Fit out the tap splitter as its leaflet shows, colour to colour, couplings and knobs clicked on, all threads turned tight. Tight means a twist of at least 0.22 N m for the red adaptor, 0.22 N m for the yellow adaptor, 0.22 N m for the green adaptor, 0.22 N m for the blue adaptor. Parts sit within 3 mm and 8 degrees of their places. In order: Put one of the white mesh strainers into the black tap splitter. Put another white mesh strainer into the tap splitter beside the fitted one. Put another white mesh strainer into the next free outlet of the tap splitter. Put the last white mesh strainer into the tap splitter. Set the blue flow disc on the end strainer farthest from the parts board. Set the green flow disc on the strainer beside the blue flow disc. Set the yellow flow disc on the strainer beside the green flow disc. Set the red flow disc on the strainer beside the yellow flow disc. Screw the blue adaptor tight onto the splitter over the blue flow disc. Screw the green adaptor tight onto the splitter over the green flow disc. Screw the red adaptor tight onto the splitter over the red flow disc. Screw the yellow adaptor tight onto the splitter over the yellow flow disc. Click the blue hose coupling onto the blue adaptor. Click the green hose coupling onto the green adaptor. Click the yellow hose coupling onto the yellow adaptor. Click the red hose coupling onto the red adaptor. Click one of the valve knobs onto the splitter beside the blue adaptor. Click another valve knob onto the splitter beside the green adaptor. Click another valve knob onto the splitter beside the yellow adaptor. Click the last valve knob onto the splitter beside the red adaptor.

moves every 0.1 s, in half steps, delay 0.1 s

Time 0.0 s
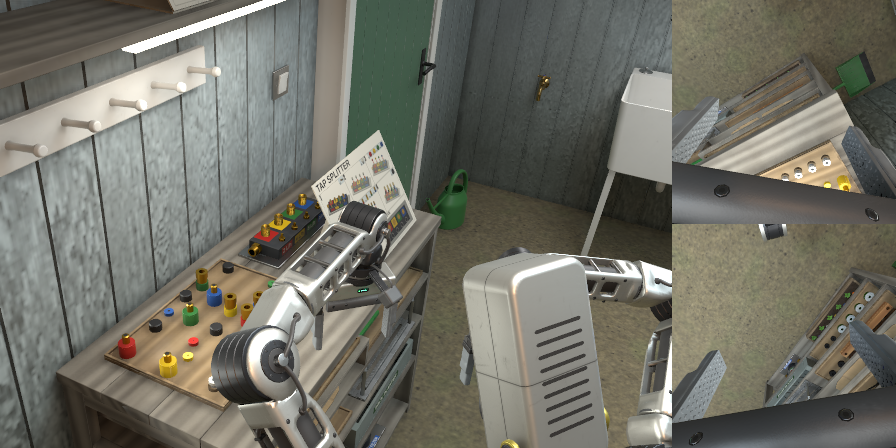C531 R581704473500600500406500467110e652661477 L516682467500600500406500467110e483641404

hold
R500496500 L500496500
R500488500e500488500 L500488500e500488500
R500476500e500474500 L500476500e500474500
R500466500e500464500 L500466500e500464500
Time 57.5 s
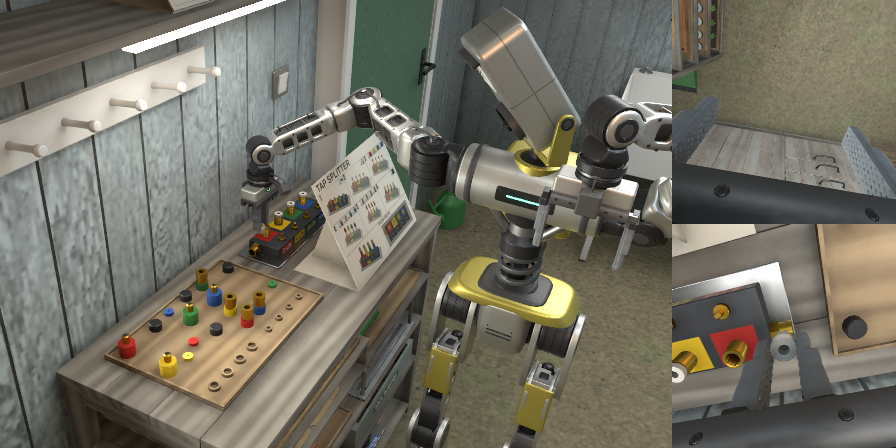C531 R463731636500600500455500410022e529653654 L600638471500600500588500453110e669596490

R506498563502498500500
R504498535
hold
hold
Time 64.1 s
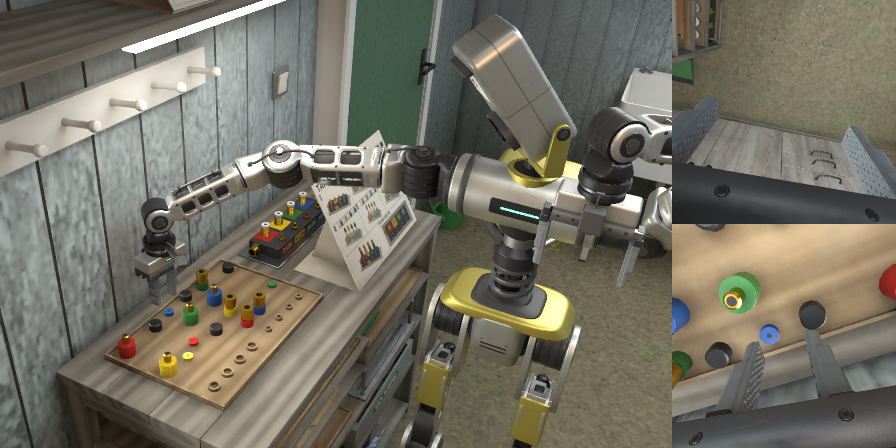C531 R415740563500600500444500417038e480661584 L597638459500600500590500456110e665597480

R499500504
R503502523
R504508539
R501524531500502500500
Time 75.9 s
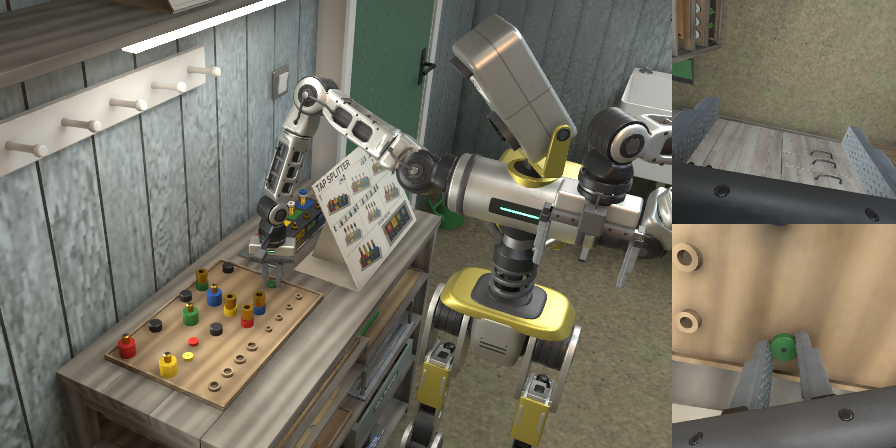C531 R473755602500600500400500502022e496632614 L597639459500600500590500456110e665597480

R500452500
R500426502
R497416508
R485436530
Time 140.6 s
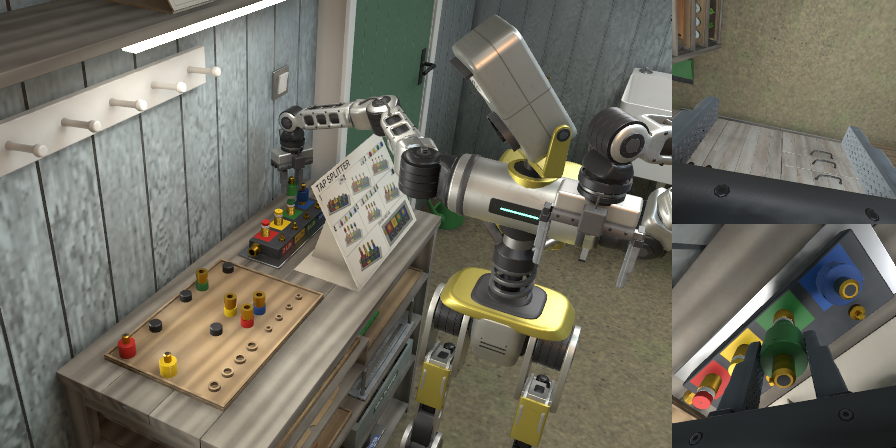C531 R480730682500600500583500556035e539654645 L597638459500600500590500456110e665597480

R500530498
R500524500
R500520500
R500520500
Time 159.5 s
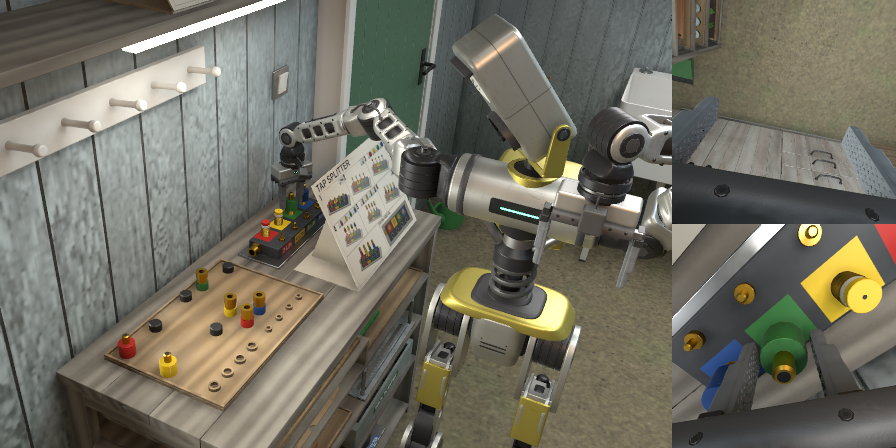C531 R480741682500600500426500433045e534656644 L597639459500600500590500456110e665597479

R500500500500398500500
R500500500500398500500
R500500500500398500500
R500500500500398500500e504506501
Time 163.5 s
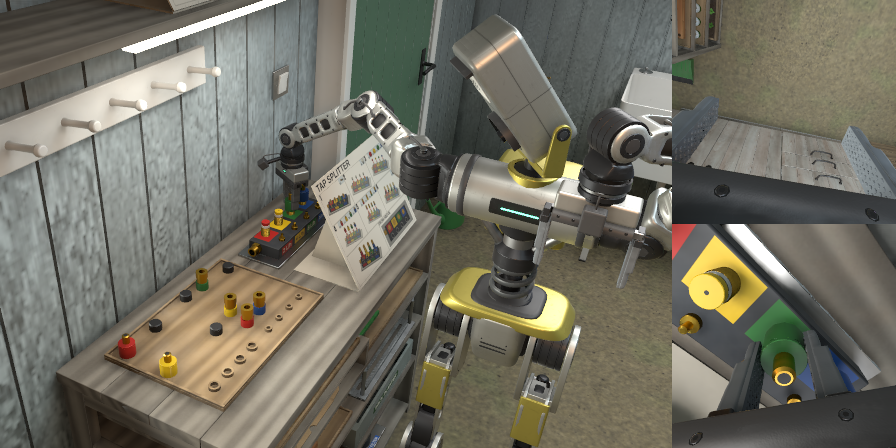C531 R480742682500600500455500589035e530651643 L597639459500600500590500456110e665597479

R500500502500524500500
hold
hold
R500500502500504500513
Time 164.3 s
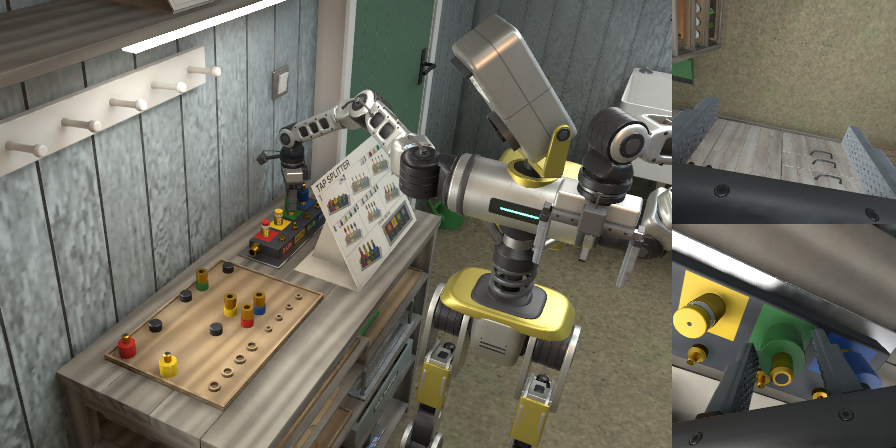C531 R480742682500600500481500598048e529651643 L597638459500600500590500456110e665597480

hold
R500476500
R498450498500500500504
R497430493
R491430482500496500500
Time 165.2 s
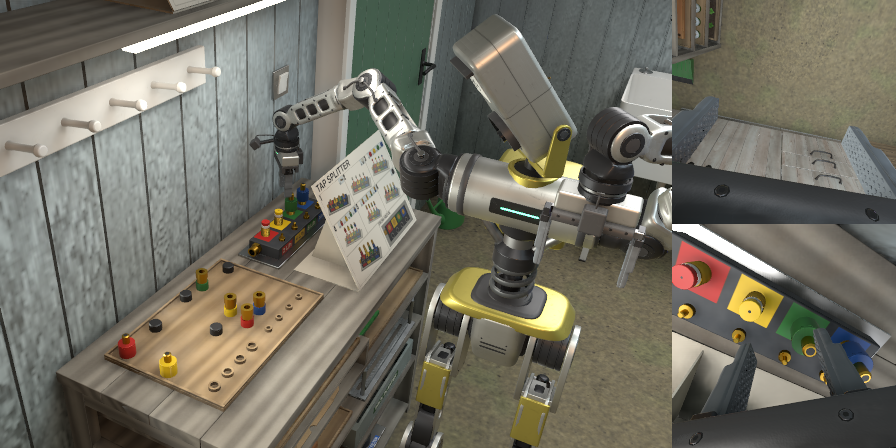C531 R475726673500600500469500595052e529636640 L597638459500600500590500456110e665597480

R448510405500422500500
R448512407500414500500
R448512407500408500500
R448512407498406500500
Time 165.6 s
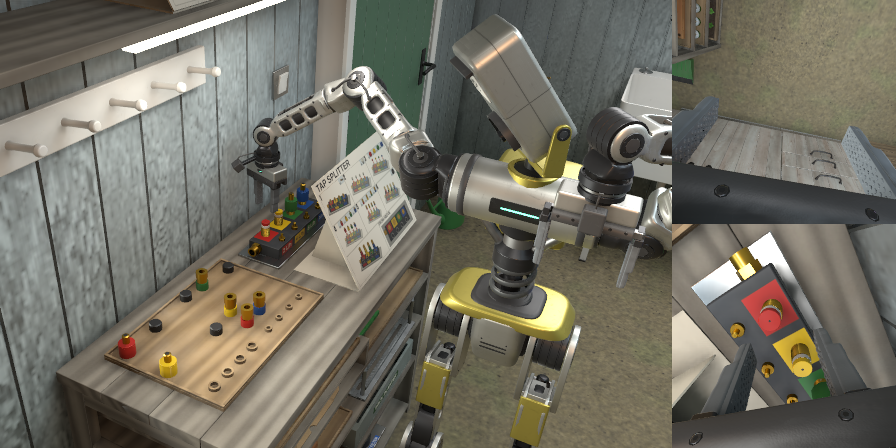C531 R463729652500600501422500563052e523635637 L597639459500600500590500456110e665597480

R448510407498404500500
R446510407500402500500
R446512407500404500500
R446512405500406500500
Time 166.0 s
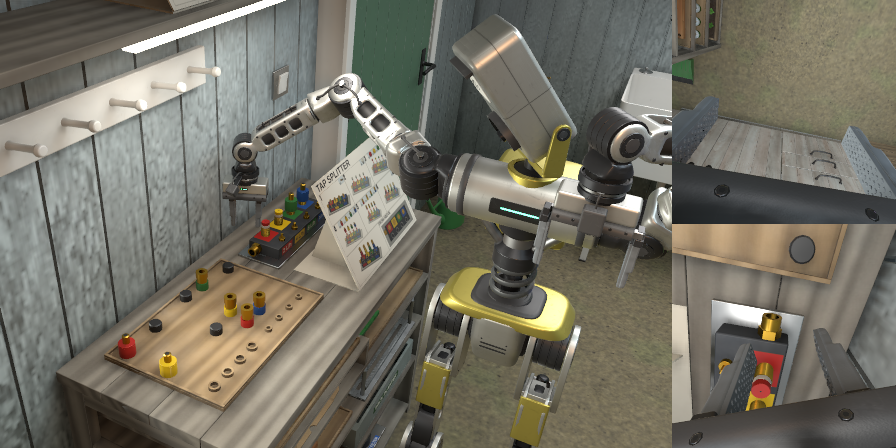C531 R452731631500600500400500494052e514639634 L597638459500600500590500456110e665597480

R448510407500410500500
R448510407500416500500
R448512407500424500500
R448512407500434500500
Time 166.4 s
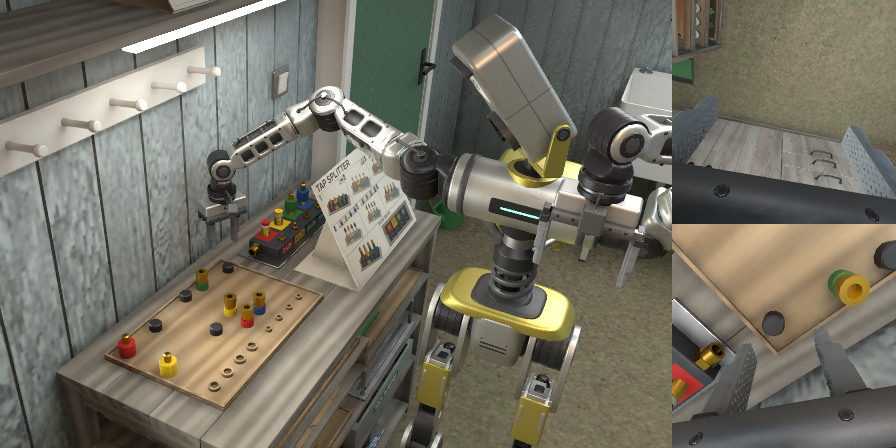C531 R440733610500600500426500432052e502646626 L597638459500600500590500456110e665597480

R448512407500454500500
R448512407500474500500
R448510407500488500500
R449510411
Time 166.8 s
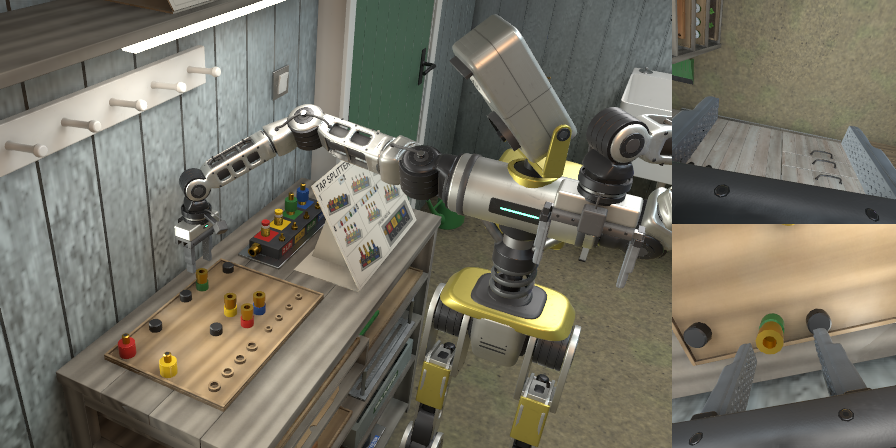C531 R429736590501600500456501410052e490653613 L597638459500600500590500456110e665597480

R457510426
R470508447
R484502471
hold
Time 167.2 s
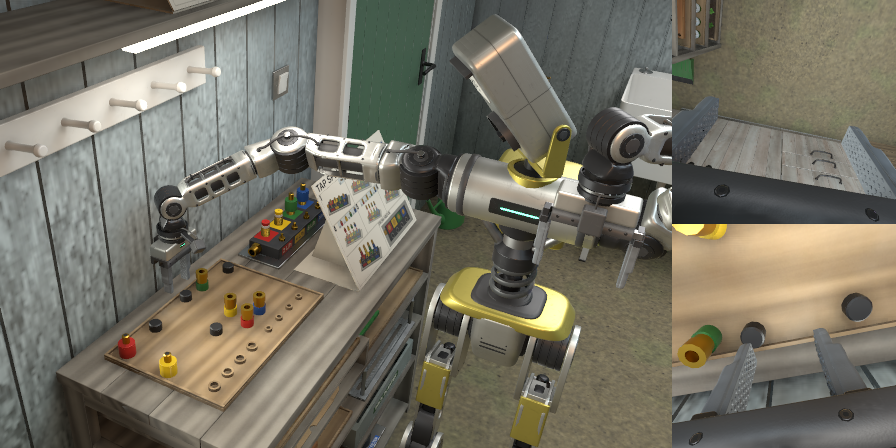C531 R419738573501600500457501410052e483660597 L597639459500600500590500456110e665597480

hold
hold
hold
hold
B503500500
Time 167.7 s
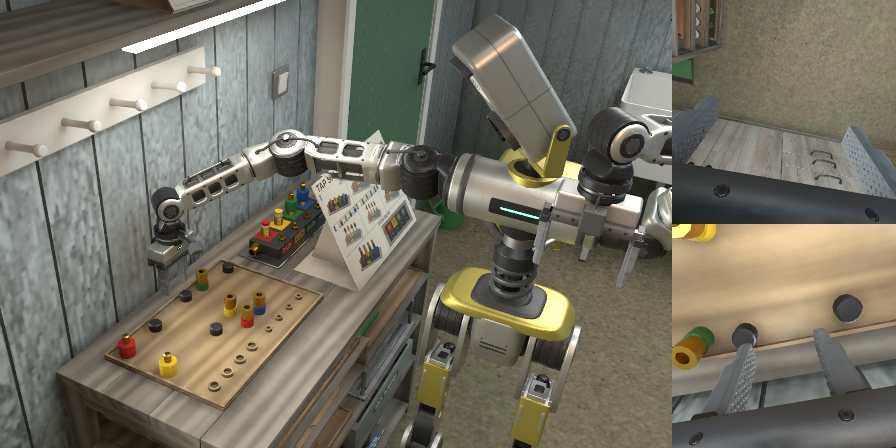C531 R419738572500600500457500410052e483660596 L597639459500600500590500456110e665597480

B514500500
B529500500
B543500500
B552500500
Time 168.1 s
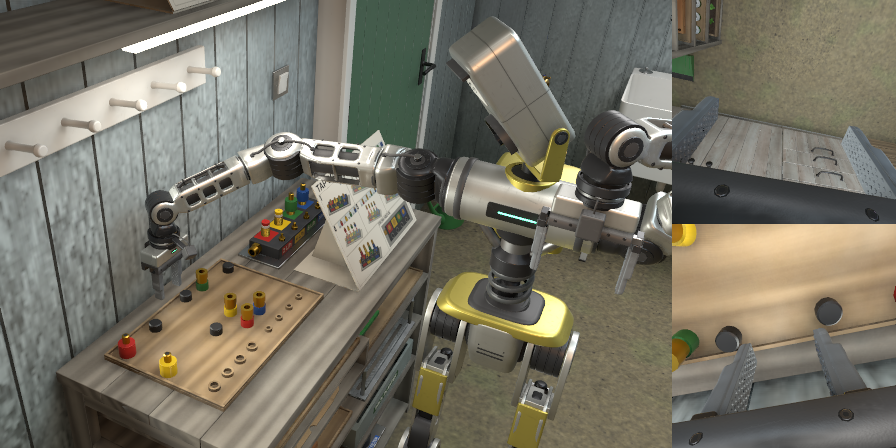C531 R415738565500600500457500410052e480660591 L594638452500600500590500456110e662597474

B557500499
B556500499
B549500500
B539500500
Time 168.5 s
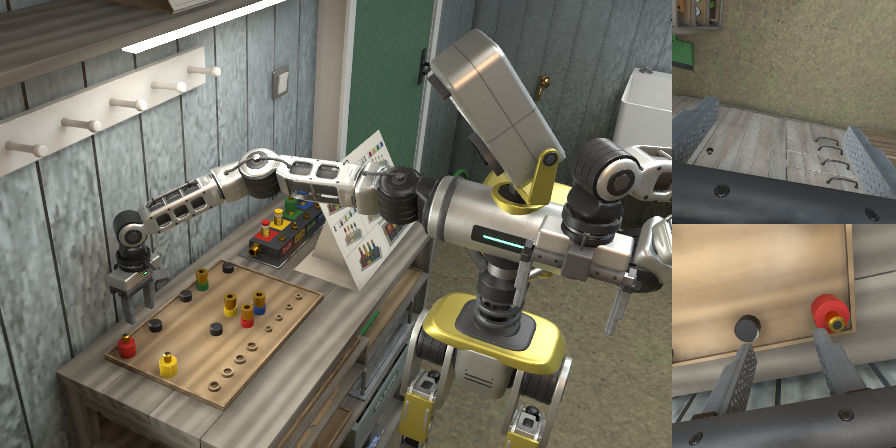C531 R406738546500600500457501410052e469660570 L584639432500600500590500456110e652597452

B526500500
B511500500
hold
hold
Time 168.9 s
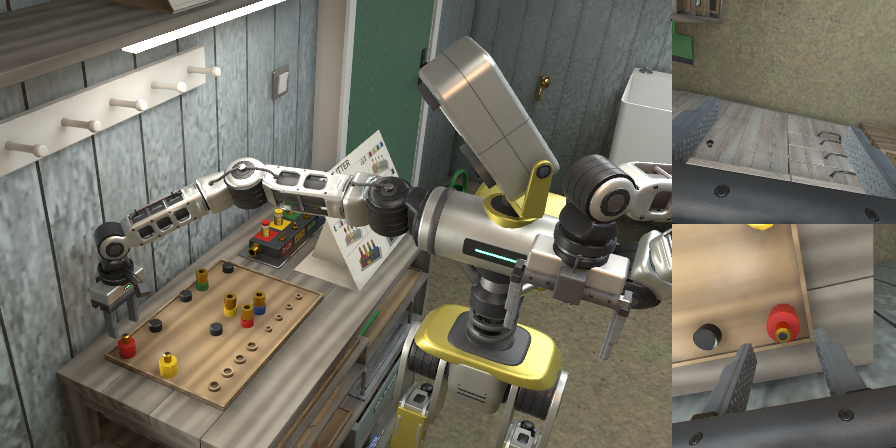C531 R400738534501600501457501410052e464660558 L578639420500600500590500456110e646597441

R502522502 B501500500
R500546500
R500554500
R500548502
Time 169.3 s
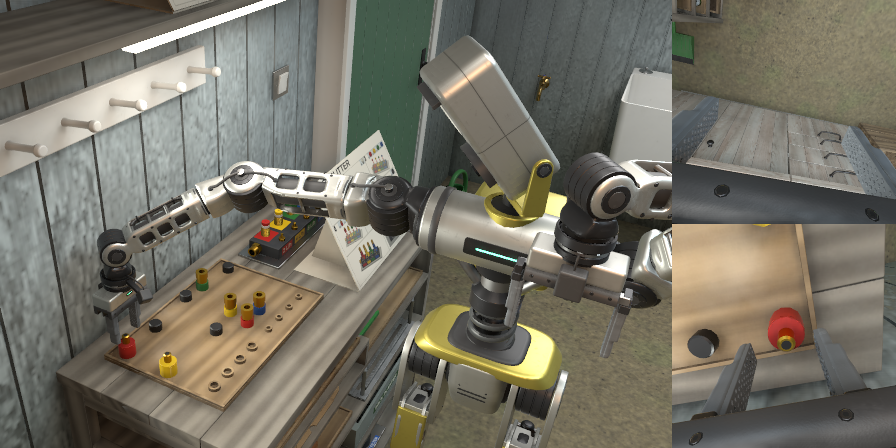C531 R400744534501600500457501410052e463662557 L578639420500600500590500456110e646597441

R500538502
R500530498
R500520498
R500512500
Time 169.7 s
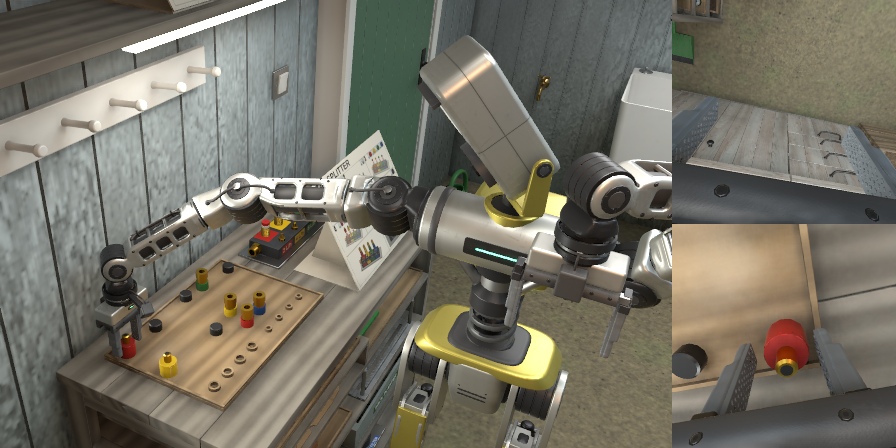C531 R400752535501600500457501410052e463666552 L578639420500600500590500456110e646597441

hold
hold
R500500500500500500474
hold
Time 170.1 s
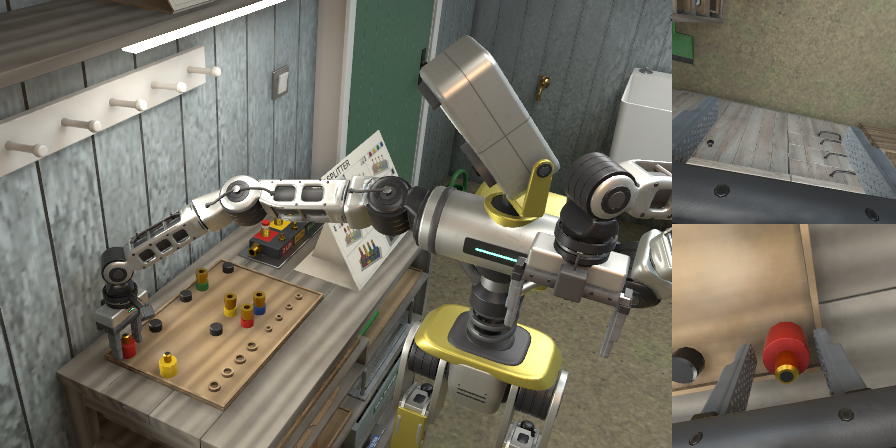C531 R400753535500600500457500410052e463667552 L578639420500600500590500456110e646597441

hold
hold
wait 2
R500476500
R500448500
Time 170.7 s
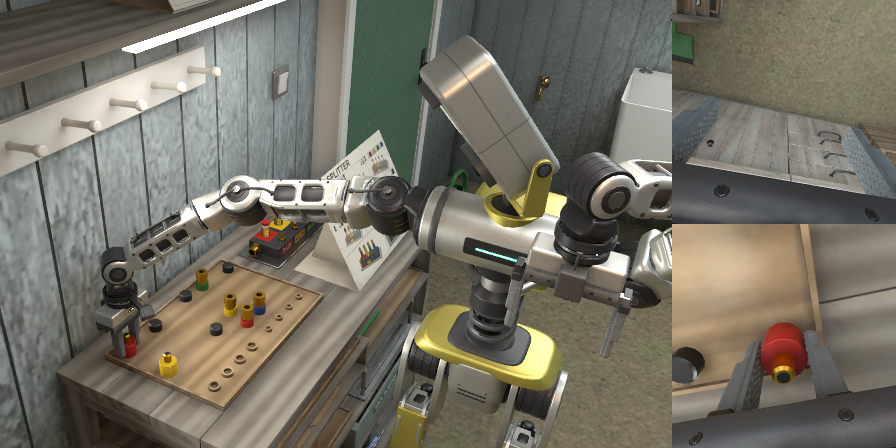C531 R400753535501600500457501410036e463667552 L578639421500600500590500456110e646597441

R501424504
R506416511
R519436533
R532466557
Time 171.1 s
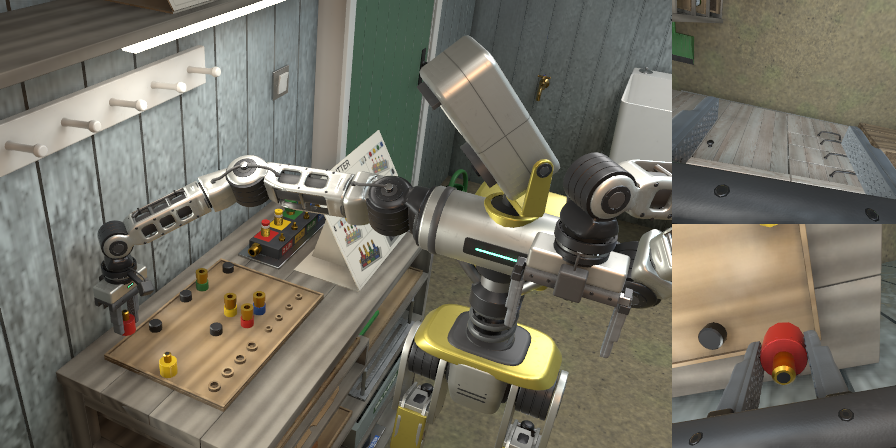C531 R401739536500600500457500410036e464660560 L578639420500600500590500456110e646597441

R543484577
R549492589e545466574
R552496593498498500500e550468570
R553496591498494500500e549472562
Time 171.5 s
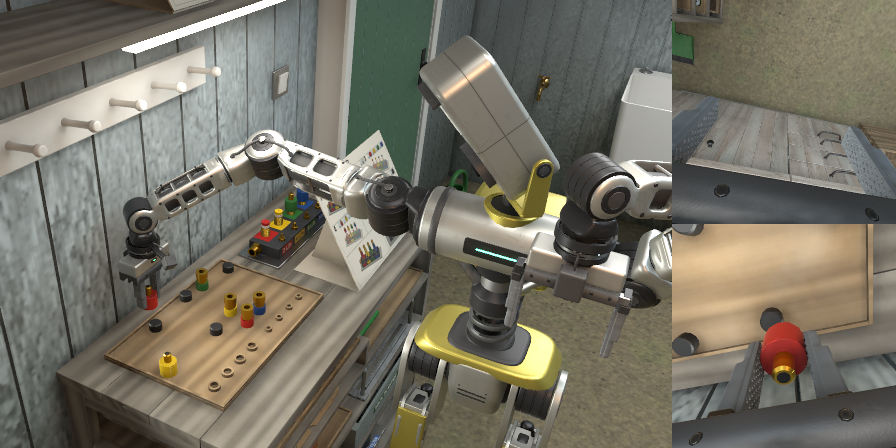C531 R411733554500600500457500410036e472652575 L578639421500600500590500456110e646597441

R552494593500474500500e552472557
R552494593500450500500e555478553
R550496593500432500500e555488549
R550496593502422498500
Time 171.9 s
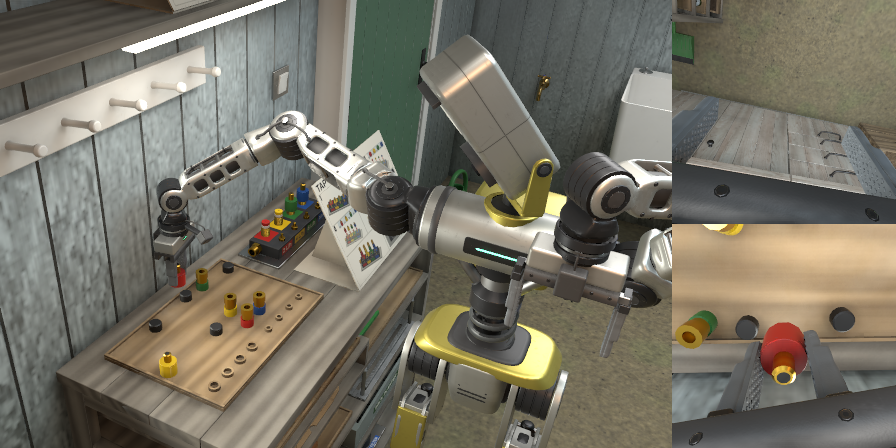C531 R422732575500600499482499402036e484646588 L578638421500600500590500456110e646597441

R552494593502416498500
R552494593500410500500
R552494593500406500500
R552496593500404498500
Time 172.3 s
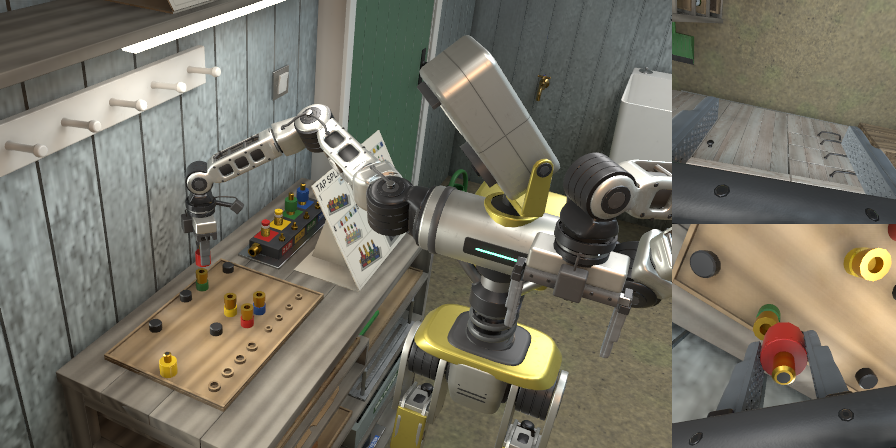C531 R434731595500600500546500411036e497645598 L578639421500600500590500456110e646597441

R550496593500402498500
R550496593502402500500
R550494593502406500500
R552494593500408500500
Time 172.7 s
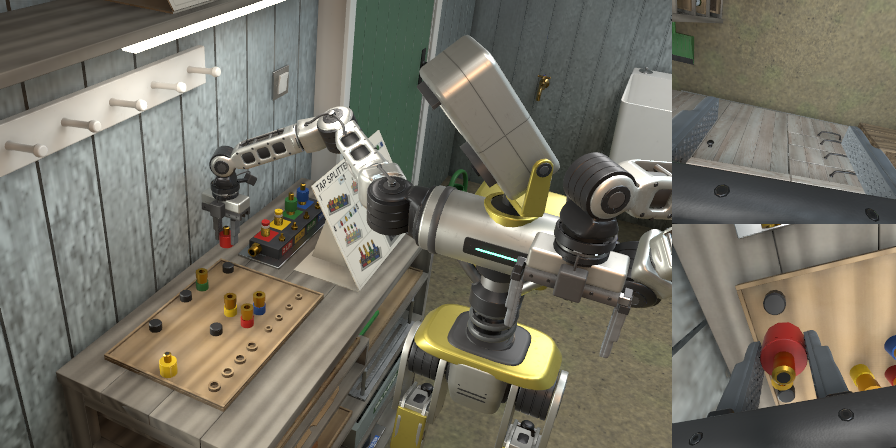C531 R444731613500600500590500456036e510648604 L578639421500600500590500456110e646597441

R552494593500414500500
R550496593500422500500
R550496593500434500500
R551496589500448500500
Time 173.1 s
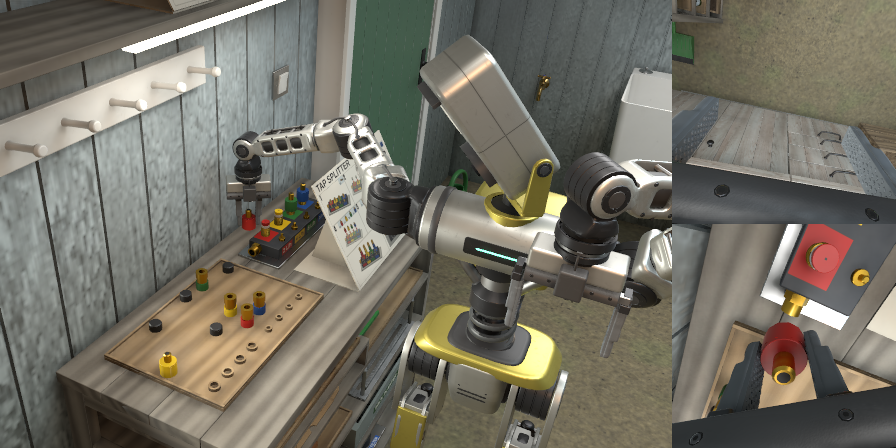C531 R456729636500600499597500524036e518652607 L578638421500600500590500456110e646597441

R541496573502468500500
R528496553
R514496528
hold
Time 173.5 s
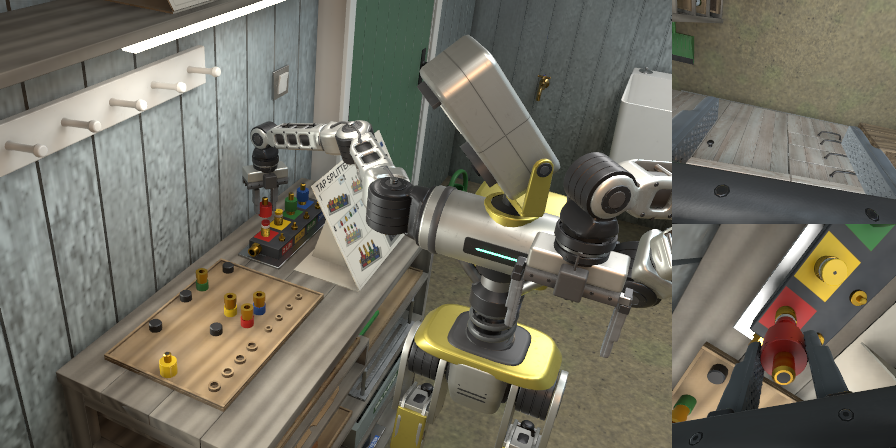C531 R464729650500600500591500542036e520656607 L578638421500600500590500456110e646597441

R500500500
hold
R500502500
R498516498
R498530498
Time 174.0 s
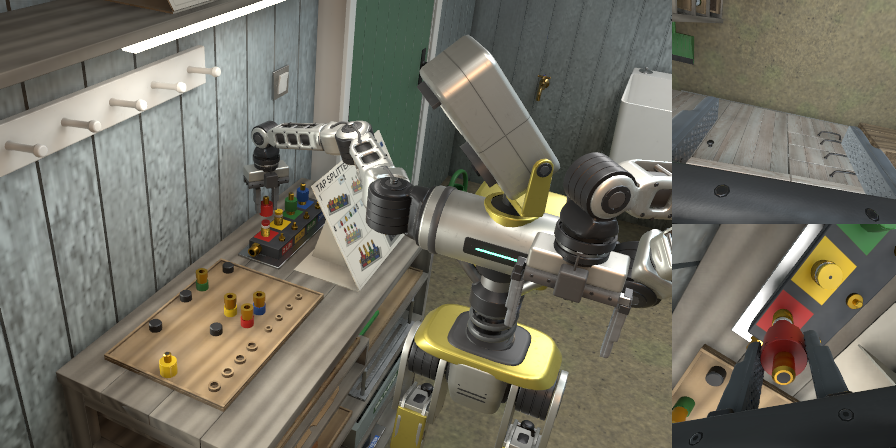C531 R465729651500600500591500542036e520657607 L578638421500600500590500456110e646597441

R500532498
R500526500
R498520500
R500520500
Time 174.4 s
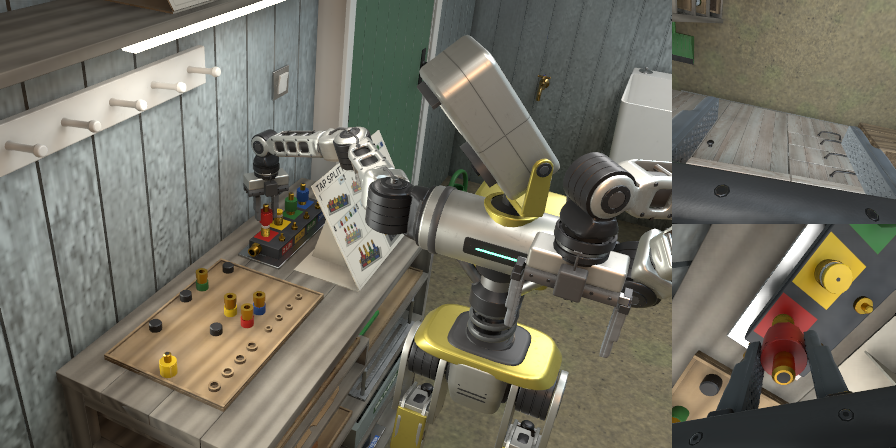C531 R465735651500600500591500542036e519661607 L578638421500600500590500456110e646597441

R500518500
R500514500
R500508500
hold
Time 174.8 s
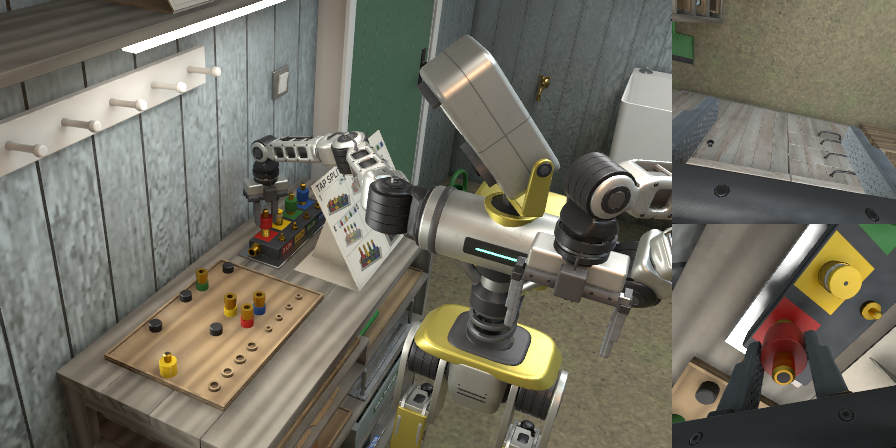C531 R464738651500600500591500542036e518663607 L578638421500600500590500456110e646597441

hold
R500502500
R500496500
hold
R502498498
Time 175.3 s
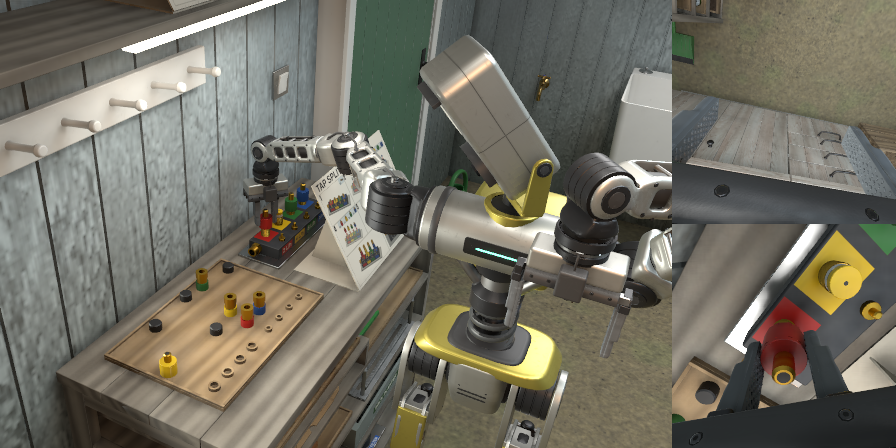C531 R464738651500600500590500543036e518663607 L578639421500600500590500456110e646597441

R502504498
R500508500
hold
hold
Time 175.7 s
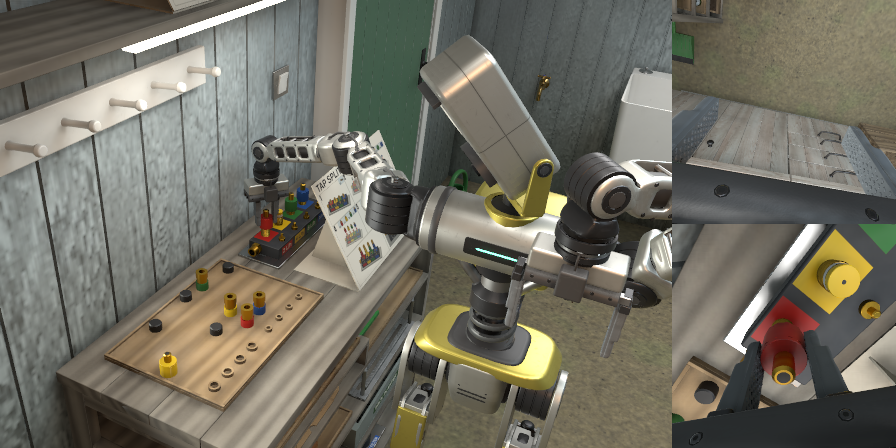C531 R465738650500600500591500542036e518663607 L578639420500600500590500456110e646597441

hold
R498502500
R498496500
hold
R500498500
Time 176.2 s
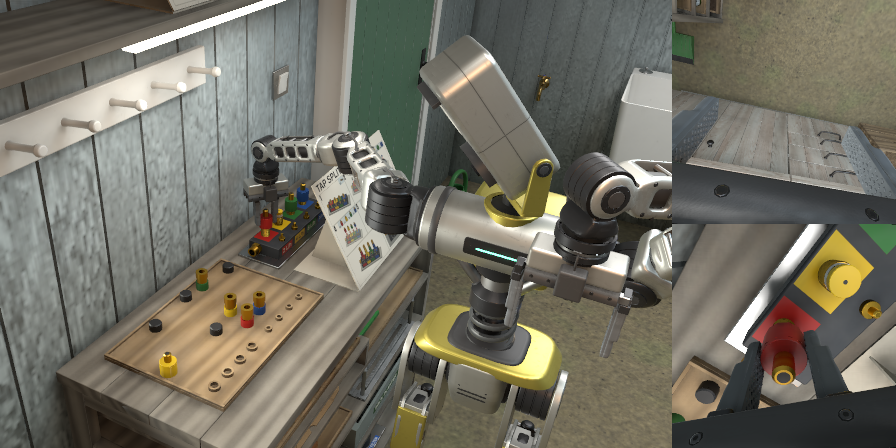C531 R465738650500600500591500543036e518663607 L578639421500600500590500456110e646597441

R500504500
R498508500
R498508500
hold
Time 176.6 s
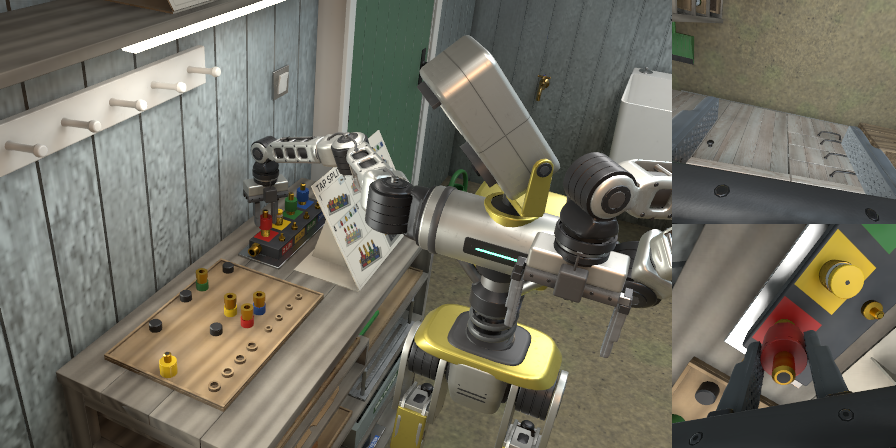C531 R464739650500600500591500542036e518663607 L578638421500600500590500456110e646597441

hold
hold
R502504502
R502508502500508500500
R500506500500546500500e496496499
